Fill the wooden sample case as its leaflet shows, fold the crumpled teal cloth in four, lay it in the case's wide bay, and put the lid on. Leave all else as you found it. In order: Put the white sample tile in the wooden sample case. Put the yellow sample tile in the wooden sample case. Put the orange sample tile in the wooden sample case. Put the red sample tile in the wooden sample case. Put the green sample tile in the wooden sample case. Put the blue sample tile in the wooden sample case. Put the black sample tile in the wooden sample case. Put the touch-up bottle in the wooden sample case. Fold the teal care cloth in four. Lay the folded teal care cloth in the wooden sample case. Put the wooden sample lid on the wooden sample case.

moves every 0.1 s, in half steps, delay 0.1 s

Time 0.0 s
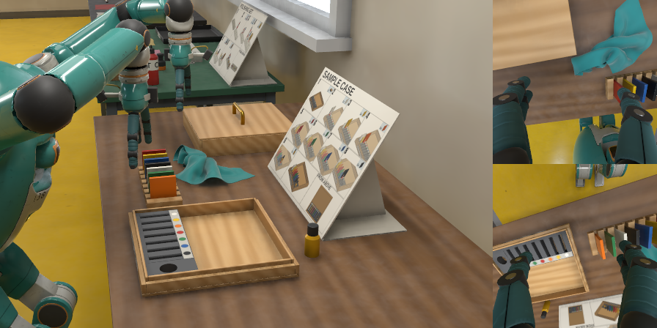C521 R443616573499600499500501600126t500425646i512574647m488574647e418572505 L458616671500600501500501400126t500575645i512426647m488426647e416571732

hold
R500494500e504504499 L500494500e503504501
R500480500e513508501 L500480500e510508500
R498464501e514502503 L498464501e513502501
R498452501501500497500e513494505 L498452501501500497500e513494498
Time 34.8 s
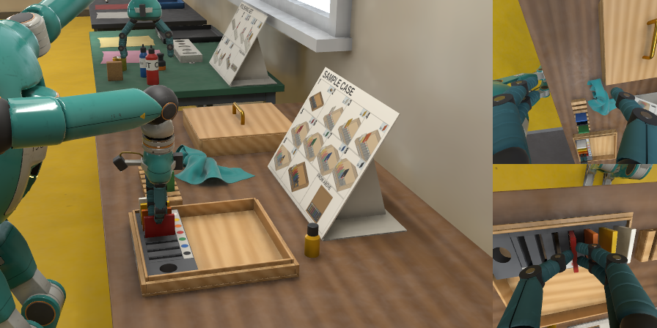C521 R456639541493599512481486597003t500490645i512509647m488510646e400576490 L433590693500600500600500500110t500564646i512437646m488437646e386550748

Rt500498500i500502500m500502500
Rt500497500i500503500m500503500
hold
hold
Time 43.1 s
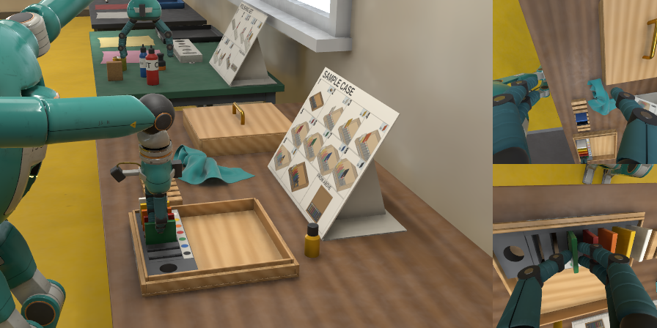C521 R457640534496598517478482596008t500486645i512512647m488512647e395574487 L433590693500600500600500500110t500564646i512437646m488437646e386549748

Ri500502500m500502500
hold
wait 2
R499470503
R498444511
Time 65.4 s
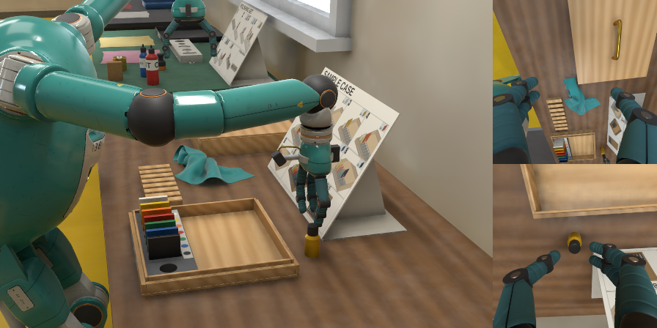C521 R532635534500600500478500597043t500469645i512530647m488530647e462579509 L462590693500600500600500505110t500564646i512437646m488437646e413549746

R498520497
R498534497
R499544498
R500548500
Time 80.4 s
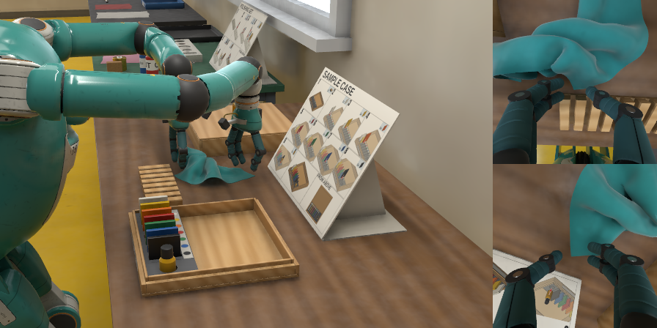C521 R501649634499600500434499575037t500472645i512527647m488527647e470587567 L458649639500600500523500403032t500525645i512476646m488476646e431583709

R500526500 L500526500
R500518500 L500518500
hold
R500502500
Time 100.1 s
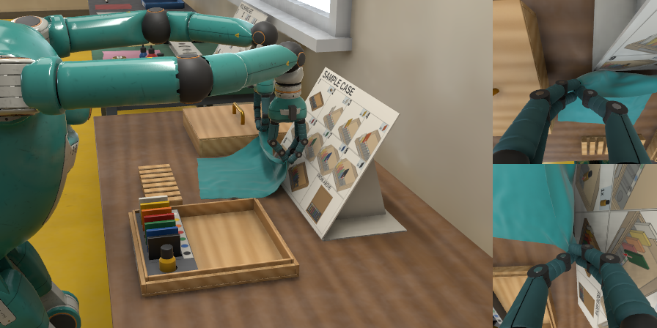C521 R524634609500600500597500523000t500496646i512499645m488508648e473574555 L512632662500600500513500401000t500509645i512499646m488496647e442571688

hold
hold
hold
hold
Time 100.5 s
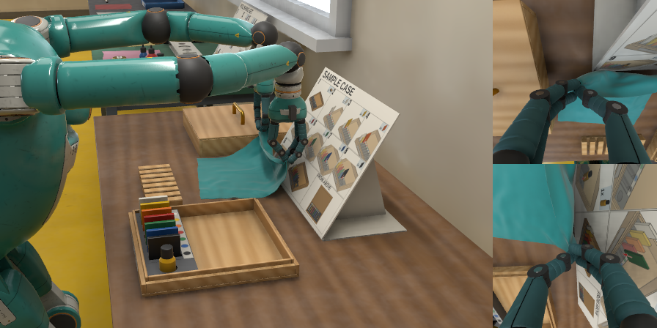C521 R524634609500600500597500523000t500496646i512499645m488508648e473574555 L512632662500600500513500401000t500509645i512499646m488496647e442571688

hold
hold
hold
hold
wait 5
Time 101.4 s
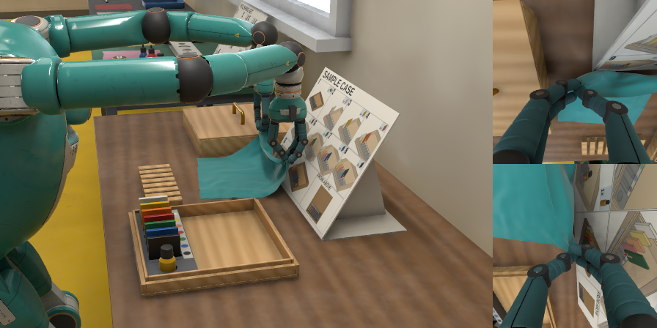C521 R524634609500600500597500523000t500496646i512499645m488508648e473574555 L512632662500600500513500401000t500509645i512499646m488496647e442571688

hold
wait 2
R493500497 L494500499
R465496492e503488459 L467500491506500501500
R434492485e503482430 L434500482511500502500
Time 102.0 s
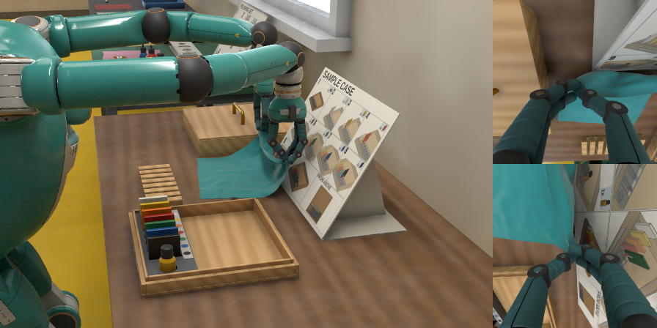C521 R524634609500600500597500523000t500496646i512499645m488508648e473574554 L512632662500600500512500401000t500509645i512499646m488496647e442571689

R416492480e499484425 L418500479513500501500
R413496482e496490435 L415502483511500502500
R414506489501504502500e496496449 L420510490512502504500
R415514496499506503500e496500462 L426516495515506504500
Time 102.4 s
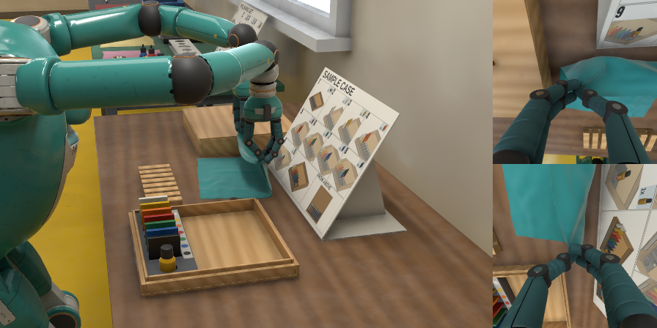C521 R508632605501600500597499523000t500496646i512499645m488508648e473570540 L496632658500600508512508401000t500509645i512499646m488496647e437567699

R415516500499508503500e496502473 L430516500518508505500
R416518502501508502500e496504481 L431520502518506505500
R421526501499508503500e498508487 L435528501516506506500
R430530504499508503500 L445532504516508506500
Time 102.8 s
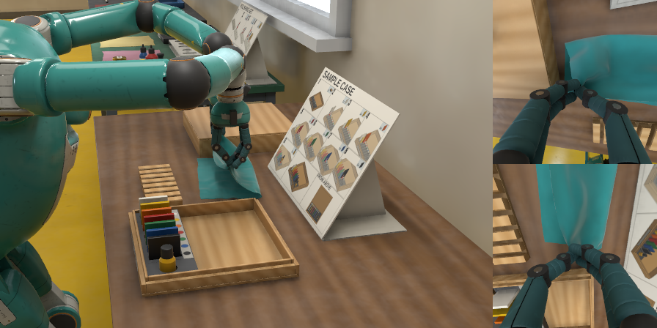C521 R489636605501600500598499518000t500496646i512499645m488508648e472571533 L480635658498598521507521402000t500509645i512499646m488496647e434565703

R448542509501508502500 L460544508512508504500e503510501
R464552511 L475552510507506503500e501516502
R476560511499504503500 L488558511502504503500
R485556510500504500500t500516491m500484493 L495556511504504502500
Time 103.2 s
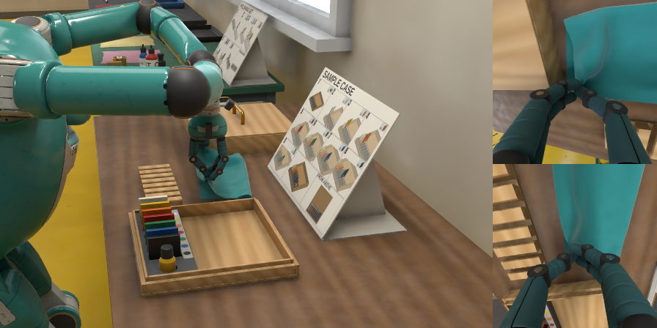C521 R478645606500600500599500513000t500496646i512499645m488508648e472575533 L471644660497596529502530404000t500509645i512499646m488496647e434568704

R492536506t500508494i500500498m500491495 L497538507t500491495i500504497m500506496
Rt500492498i500513501m500504498 L498512501t500502499i500491500m500494499
R500500500t500487499i500520502m500513499 Lt500510500i500483501m500486500
Rt500483501m500515500 Lt500513501i500482501m500485500
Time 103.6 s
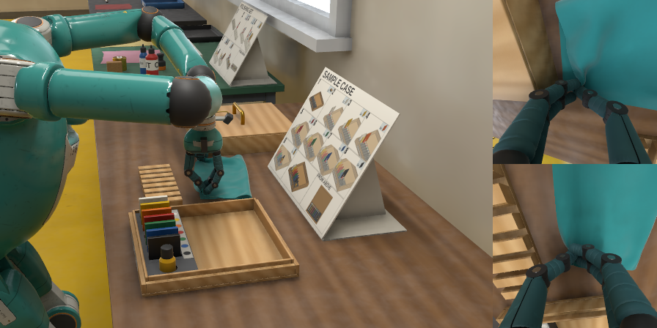C521 R476652608500600500599500511000t500495645i512501644m488508647e472579535 L470652661497595531500531405000t500508645i512498646m488495646e435572703

Rt500485501i500514501 Lt500510501
Rt500492501m500505500 Li500494500m500495500
Ri500504500 Lt500501500i500498500
R500494500 L502494499
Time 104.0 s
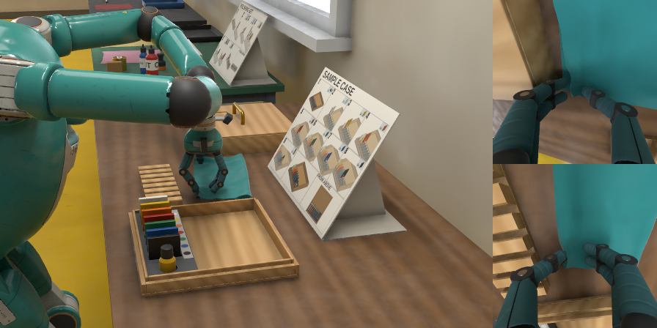C521 R476653608500600500599500511026t500478645i512520646m488522647e472579535 L470652661497595531500531405022t500520646i512481647m488481646e434572703

R499464496 L505470497
R501432487t500496500i500504501m500504500 L511448488497498499500t500504500i500496500m500496500
R502424460t500487500i500513500m500512500 L524452469489496498500t500512500i500488500m500487500
R500436430t500480500i500520500m500520500 L541470450479494498500t500513500i500487500m500487500
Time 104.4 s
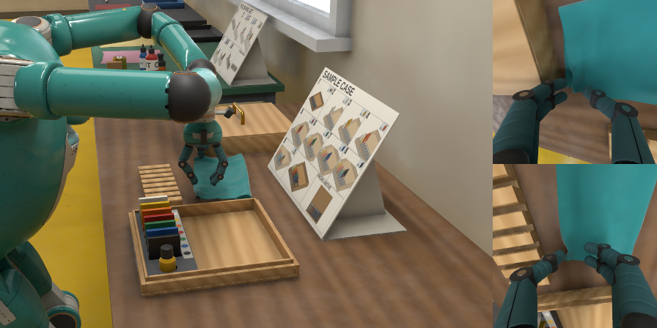C521 R476645607501600500599499511029t500476646i512522646m488523647e472575533 L471646660497595530500530405024t500521646i512480647m488480646e434569703

R503442413t500475500i500526500m500525500e474456416 L555480435473492497500m500490500
R503444408t500473500i500527500m500528500e465456415 L562480428472490495500
R503446408t500478500i500523500m500523500e459462416 L562478428472490495500
R501444407t500486499 L558480433475492495500
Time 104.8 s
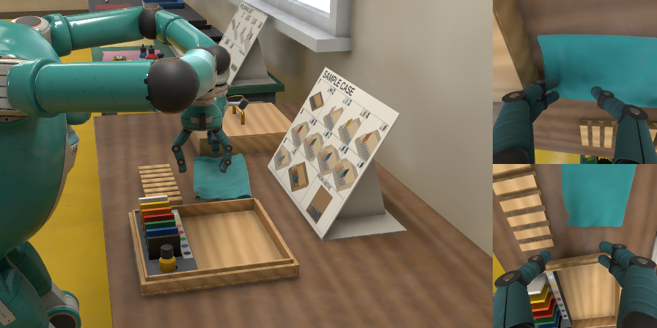C521 R476632590500600501599500511081t500450646i512549647m488548647e466566516 L482641647498599513507513401048t500533646i512468647m488468646e438570697

R500444408 L537490458483494497500
R500438412m500502499 L515494483
R496432420
R491424426497500499500 L500500500499500498500
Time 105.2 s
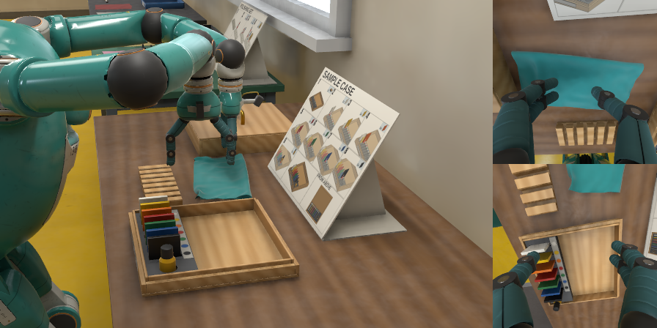C521 R476619570500600501599500511109t500437646i512562647m488562647e455559498 L490638637499600501511501401049t500534646i512467647m488467646e440571692

R486418434
R485414440
R485412443
R485418447
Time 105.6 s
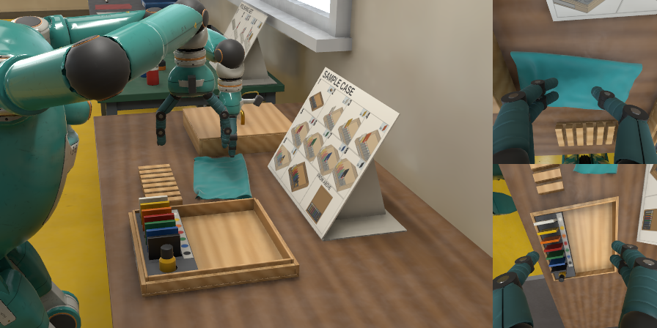C521 R473602555501600500599499511109t500436645i512563647m488563646e443553488 L490638637500600500511500401049t500534646i512467647m488467646e440571692

R490448468
R496482488
hold
hold
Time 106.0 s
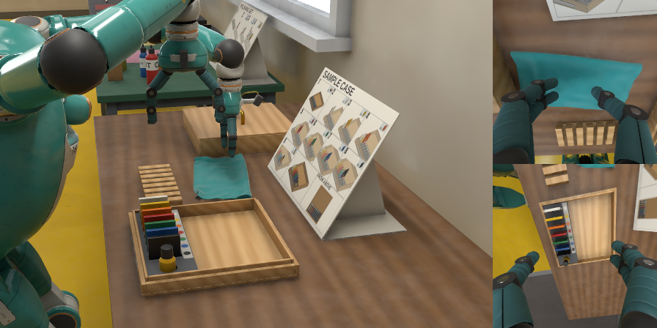C521 R471590548500600500599500511109t500436645i512563647m488563646e437550484 L490638637500600500511500401049t500534646i512467647m488467646e440571692

hold
hold
L488518496500504500500
L475536493500506500500
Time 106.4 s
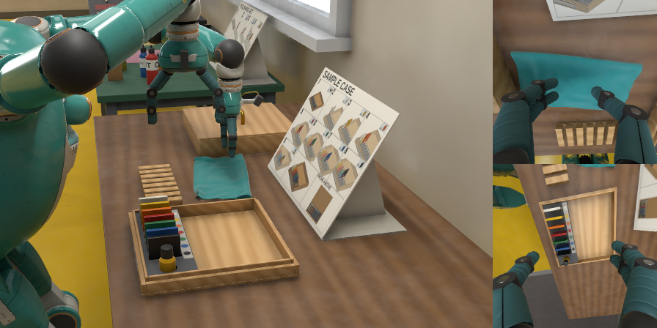C521 R471590548500600500599500511109t500436645i512563647m488563646e437550484 L490638637500600500511500401049t500534646i512467647m488467646e440571692

L470546492500506500500
L473542492499506498500
L482544495500504500500
L493542497
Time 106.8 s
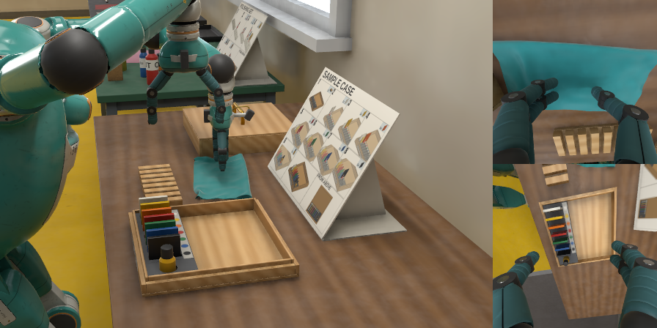C521 R471590548500600500599500511109t500436645i512563647m488563646e437550484 L484648635500600500506500400049t500534646i512467647m488467646e439575694

L500532500
L502520499
L502512499
L500510500
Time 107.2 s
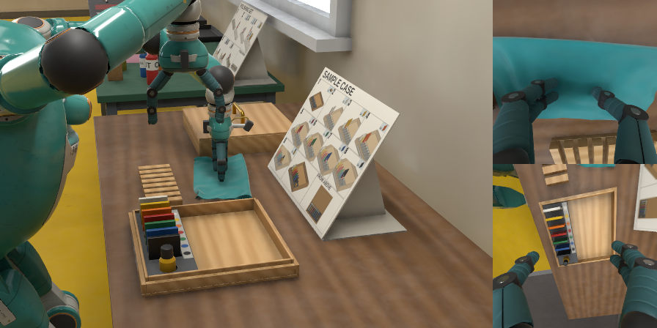C521 R471590548500600500599500511109t500436645i512563647m488563646e437550484 L484654635500600500506500400049t500534646i512467647m488467646e440579693

hold
L500506500
Lt500496500i500504500m500504500
Lt500495500i500505500
Lt500495500m500505500
Lt500495500i500505500m500505500
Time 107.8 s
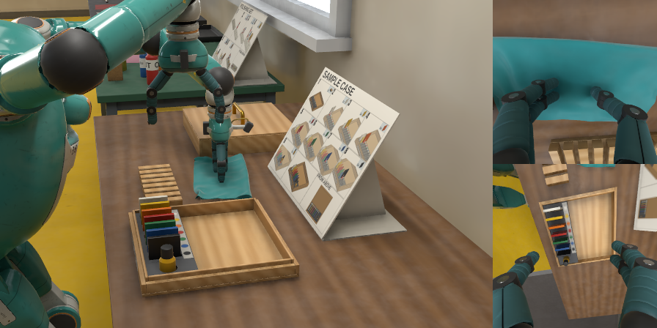C521 R471590548500600500599500511109t500436645i512563647m488563646e437550484 L484654635500600500506500400046t500532646i512469646m488469646e440579693

Lt500495500i500505500
Lt500494500i500505500m500504500
Lt500495500i500505500m500504500
Lt500495500i500505500m500504500
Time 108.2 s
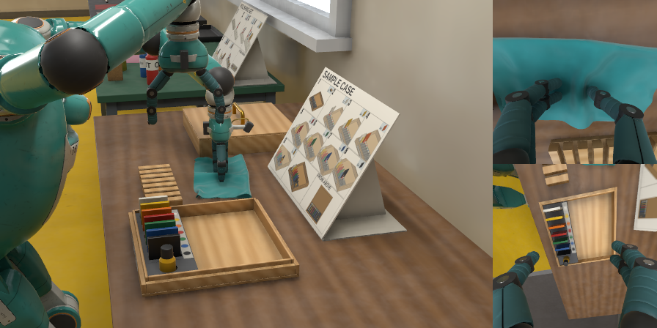C521 R471590548500600500599500511109t500436645i512563647m488563646e437550484 L484654634500600500506500400036t500527646i512473646m488473646e440580693

Lt500495500i500505500m500504500
Lt500495500i500505500m500504500
Lt500495500i500504500m500504500
Lt500495500i500504500m500504500
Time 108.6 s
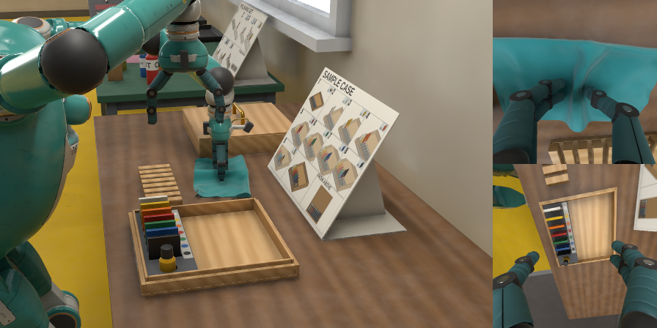C521 R471590548500600500599500511109t500436645i512563647m488563646e437550484 L484654634500600500506500400025t500521646i512479646m488478646e440580693

Lt500495500i500504500m500504500
Lt500495500i500504500m500504500
Lt500495500i500504500m500504500
Lt500495500i500504500m500504500
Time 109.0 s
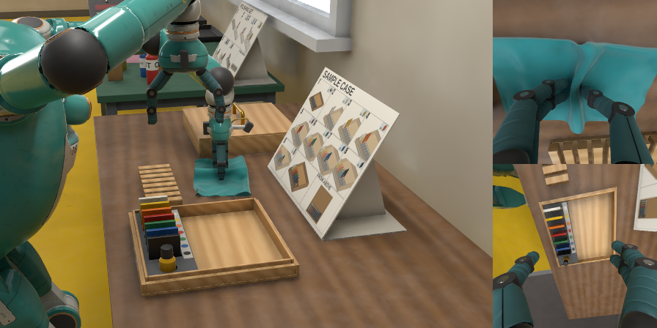C521 R471590548500600500599500511109t500436645i512563647m488563646e437550484 L484654634500600500506500400016t500516645i512482646m488482646e440580693

Lt500495500i500504500m500504500
Lt500495500i500504500m500504500
Lt500495500i500504500m500504500
Lt500496500i500504500m500504500
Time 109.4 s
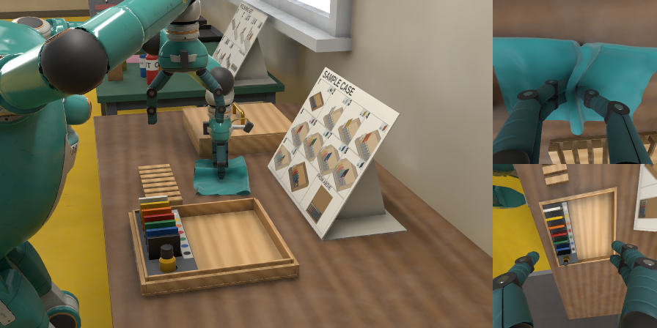C521 R471590548500600500599500511109t500436645i512563647m488563646e437550484 L484654634500600500506500400006t500510645i512487646m488486646e440580693

Lt500496500i500504500m500504500
Lt500495500i500505500m500504500
Lt500500499i500505500m500504500
Lt500501500i500506500m500505500
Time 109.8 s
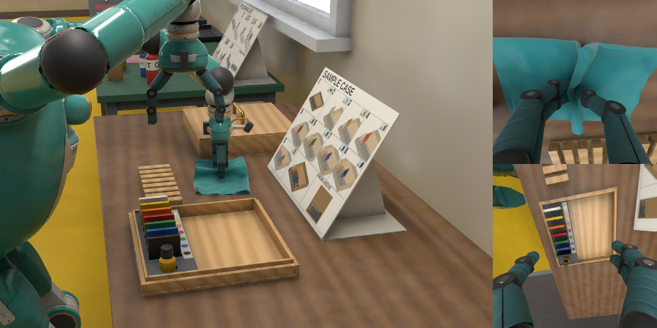C521 R471590548500600500599500511109t500436645i512563647m488563646e437550484 L484654634500600500506500400000t500507646i512489647m488490646e440580693

Li500507499m500505500
L498506501i500501500m500505500
Li500500499m500506499
Lm500507499
Lt500496498i500504498m500503498
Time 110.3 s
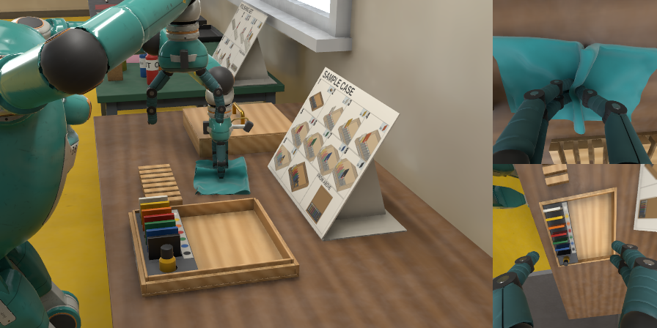C521 R471590548500600500599500511109t500436645i512563647m488563646e437550484 L484654635500600500506500400000t500509646i512491647m488494647e440579693

Lt500490495i500509497m500507496
Lt500485492i500512495m500511494
Lt500484492i500513495m500513494
L498500501
L498468501i500511495
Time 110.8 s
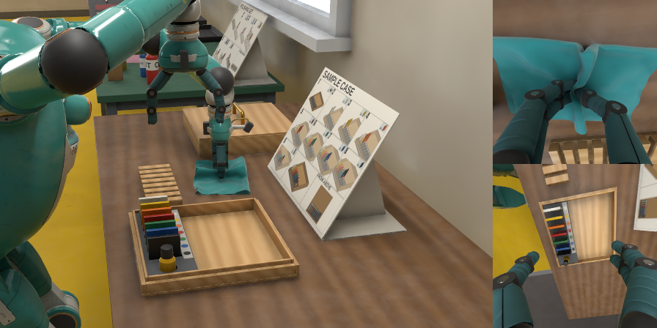C521 R471590548500600500599500511109t500436645i512563647m488563646e437550484 L484654635500600500506500400000t500508645i512494646m488494646e440579693

L500432500
L500410500
R500500500 L498410501e497446502
L500412500e496446501
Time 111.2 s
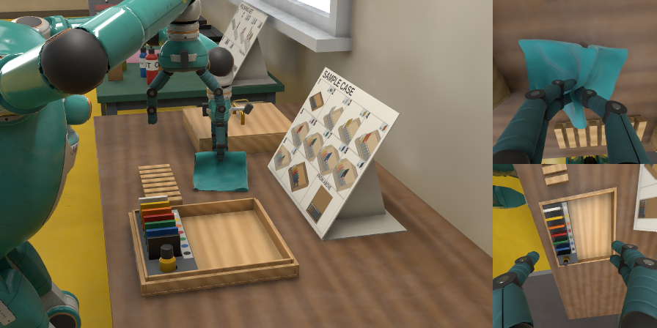C521 R471590548500600500599500511109t500436645i512563647m488563646e437550484 L484640635500600500506500400000t500508645i512495646m488494646e439573694

L499412498
L497414499
L496412501
L489424502498490501500
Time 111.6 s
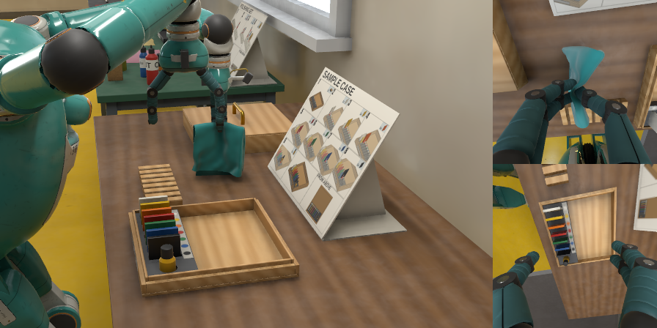C521 R471590548500600500599500511109t500436645i512563647m488563646e437550484 L483621635500600500506500400000t500508645i512495646m488494646e438562695

L483436504498476501500
L476446507500468500500
L470450509500466500500
L465456509501464502500
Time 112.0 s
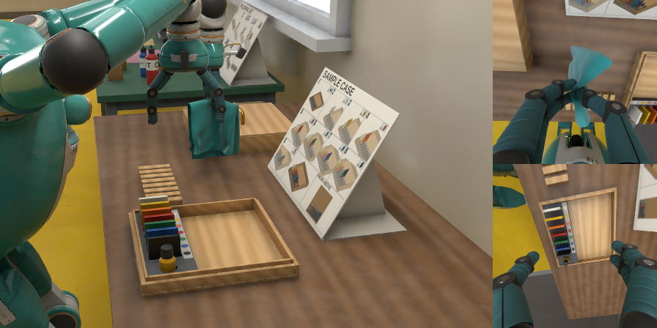C521 R471590548500600500599500511109t500436645i512563647m488563646e437550484 L479607636501600500524500403000t500508645i512495646m488494646e435555696

L462462509499464503500
L464466511501464502500
L468472510500466500500
L482484505498480501500
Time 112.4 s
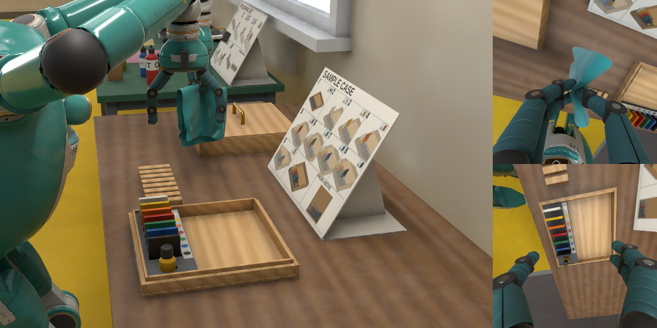C521 R471590548500600500599500511109t500436645i512563647m488563646e437550484 L471599638500600500549500413000t500507645i512495646m488494646e431549700

L494494502
L500500500501498502500
hold
hold
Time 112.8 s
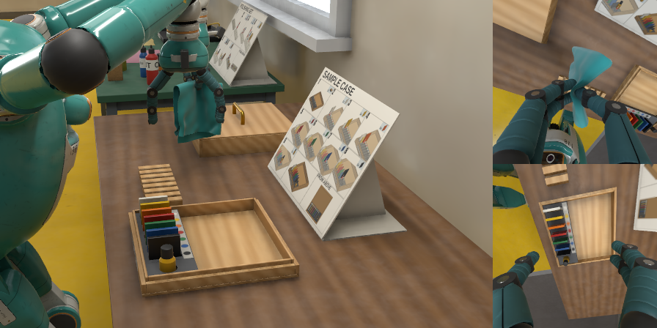C521 R471590548500600500599500511109t500436645i512563647m488563646e437550484 L470598639500600500555500416000t500507645i512495646m488494646e430547702

hold
hold
hold
hold
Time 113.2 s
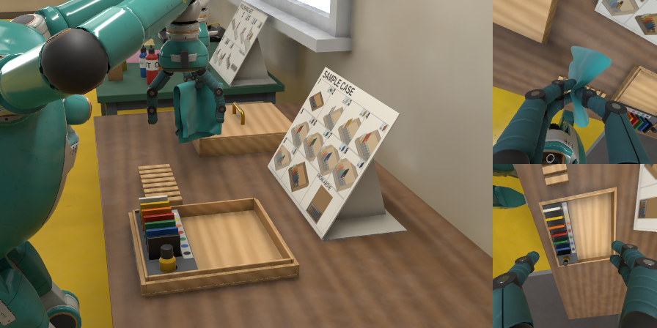C521 R471590548500600500599500511109t500436645i512563647m488563646e437550484 L470598639500600500554500416000t500507645i512495646m488494646e430547702

hold
hold
hold
hold
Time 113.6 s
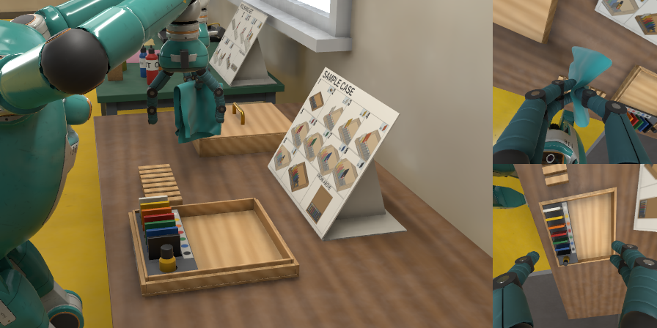C521 R471590548500600500599500511109t500436645i512563647m488563646e437550484 L470598639500600500554500416000t500507645i512495646m488494646e430547702

B501497495
B502491486
B503484475
B504477466
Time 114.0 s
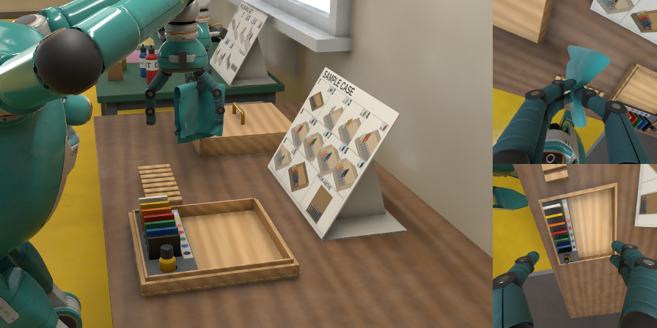C521 R470590544500600500600500508109t500436645i512563647m488563646e436550481 L472598634500600500552500415000t500507645i512495646m488494646e432547699

B504472459
B505468454
B505466450
B505466449
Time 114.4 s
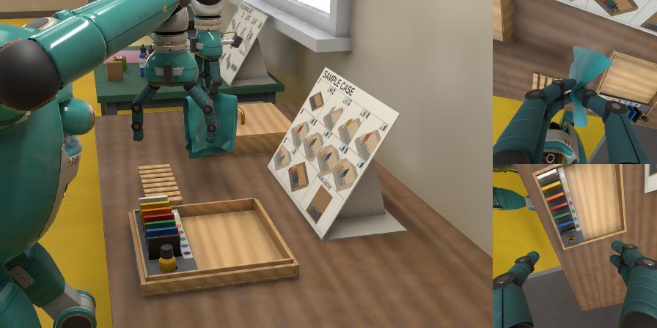C521 R467590518500600500600500496109t500436645i512563647m488563646e425550463 L480598608500600500541500409000t500507645i512495646m488494646e448547679

B505468451
B505470455
B504474461
B503480470
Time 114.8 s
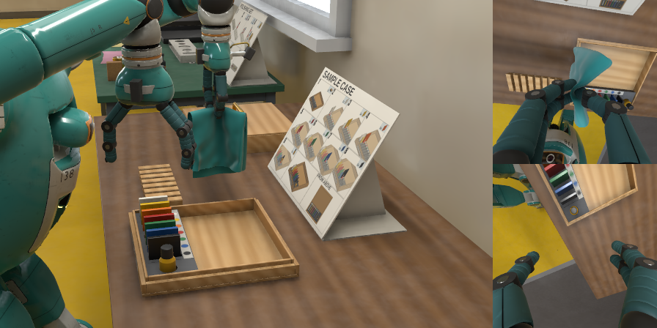C521 R459590491500600500598500481109t500436645i512563647m488563646e409550442 L484598578500600500527501404000t500507645i512495646m488494646e463547653

B502486479
B501493490
hold
hold
